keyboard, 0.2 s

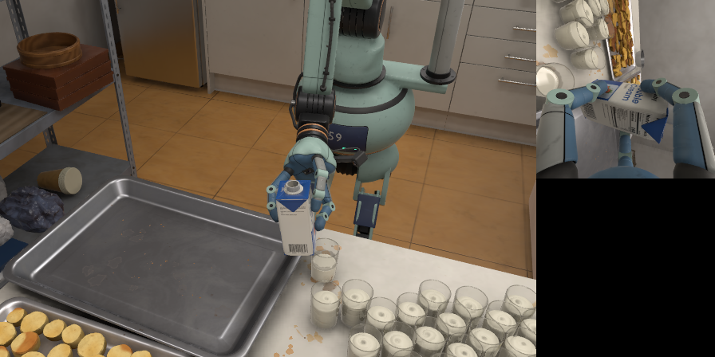R 67 560 690, -12 34 -93, -67 -72 -18, 63, tips 0 -37 146, 31 14 145, -42 22 147. Camera 720, 0 58 82, 100 -1 0

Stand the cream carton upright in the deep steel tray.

> a46 f3 s2 i1 j3 x15
